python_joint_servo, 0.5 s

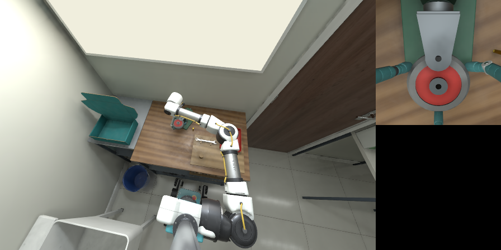R joints 97 -7 -90 72 92 -90 -139, 587 208 75, 0 0 -100, -78 -62 0, 94, tips 0 -53 199, 46 27 200, -47 27 200. Torso joints 302. Camera 108 14 970, 47 11 -87, 23 -97 0
arm.servo_j([1.686, -0.122, -1.575, 1.264, 1.606, -1.573, -2.430])
arm.gripper.move(0.094)
arm.move_thumb(0.000, -0.053, 0.199)
arm.move_index(0.046, 0.027, 0.200)
arm.move_middle(-0.047, 0.027, 0.200)
torso.move(0.302)

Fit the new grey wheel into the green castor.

arm.servo_j([1.684, -0.127, -1.573, 1.224, 1.604, -1.576, -2.464])
arm.gripper.move(0.079)
arm.move_thumb(0.000, -0.037, 0.197)
arm.move_index(0.024, 0.015, 0.197)
arm.move_middle(-0.024, 0.013, 0.197)
